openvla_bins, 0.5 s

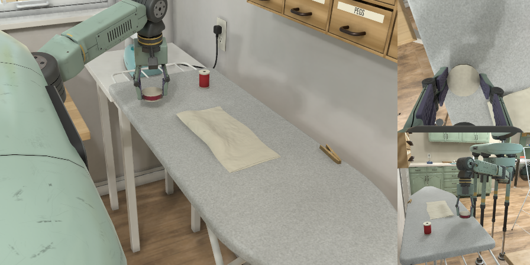R -130 -118 1208, -4 77 63, 99 -8 15, 57. Camera 1429, 1 -87 -49

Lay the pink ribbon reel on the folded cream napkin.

188 139 91 128 128 128 106
